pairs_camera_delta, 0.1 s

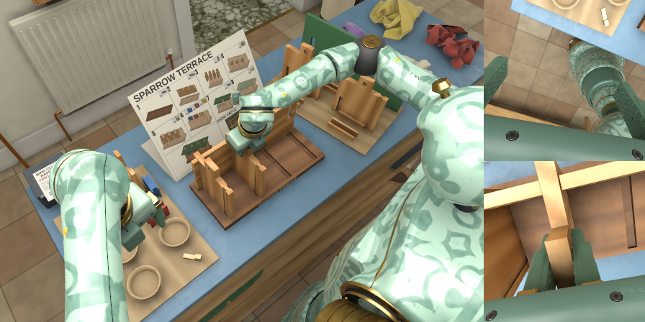R 7 -31 1019, -13 40 91, 78 -52 34, 16. L -185 142 630, 0 55 83, 67 -62 41, 110. Base. Camera 1005, 0 -55 -83

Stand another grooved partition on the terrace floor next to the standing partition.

R: position x=+0 y=+0 z=-1 grip=+28 | L: position x=+0 y=+0 z=+0 | base forward=+0 left=+0 turn_left=+0.0
